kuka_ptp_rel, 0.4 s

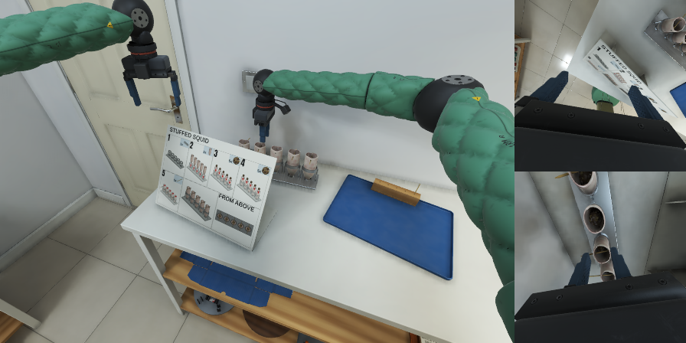R joints 95 20 -100 73 96 -82 -18, 938 -27 177, 1 0 -100, -94 34 -1, 37. L joints 105 51 -92 98 -80 98 -132, 806 300 374, 0 0 -100, 0 -100 0, 110. Torso joints 730. Base. Camera 153 3 640, 77 0 -63, 0 -100 0

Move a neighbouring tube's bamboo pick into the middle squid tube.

R: PTP_REL {A1 0.04, A2 2.20, A3 -0.12, A4 5.23, A5 -4.86, A6 4.71, A7 -2.05}
R: GRIP(32.6)
L: PTP_REL {A1 0.02, A2 0.04, A3 0.01, A4 0.07, A5 0.01, A6 0.00, A7 0.03}
